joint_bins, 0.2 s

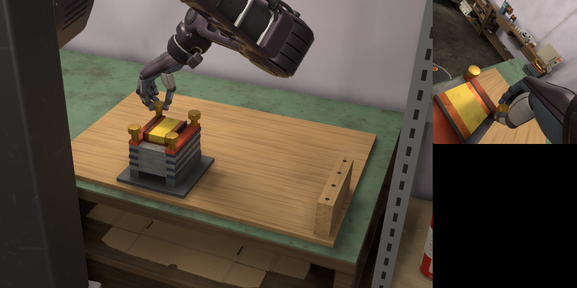R joints 41 32 -63 84 82 -62 -61, 439 -47 137, 1 0 -100, -10 99 -1, 16, tips 13 23 104, 18 50 105, 3 54 105, -10 47 102, -23 49 92. Torso joints 854. Base. Camera -607 -414 700, 84 19 -51, 23 -97 1

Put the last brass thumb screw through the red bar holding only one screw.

129 126 128 124 129 127 129 5 128 124 129 128 129 128 128 129 128 128 128 128 128 128 128 128 128 128 128
